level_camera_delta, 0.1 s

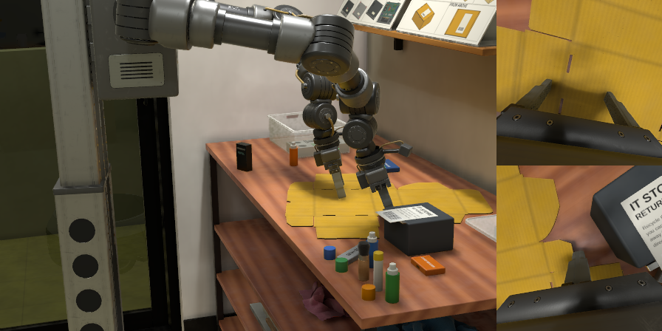R 317 585 1700, 34 94 -3, -8 0 -100, 0. L 231 610 1979, 26 96 -2, -8 0 -100, 100. Base. Camera 1406, -1 26 96, 100 3 0

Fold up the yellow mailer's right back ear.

R501517493500500500501 L500509499500500501501 B500500500
